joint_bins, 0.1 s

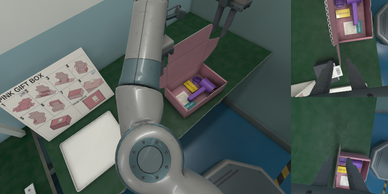R joints 105 17 -87 50 -83 105 -59, 767 -174 1012, 0 0 -100, -100 -6 0, 35. L joints 106 18 -89 57 99 -103 -47, 749 160 1010, 0 0 -100, -100 -6 0, 35. Torso joints 559. Base. Camera 440 338 1441, 46 -16 -87, -51 -85 -12

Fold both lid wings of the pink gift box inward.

126 131 128 134 127 125 131 70 127 130 128 132 127 130 130 71 128 128 128 128
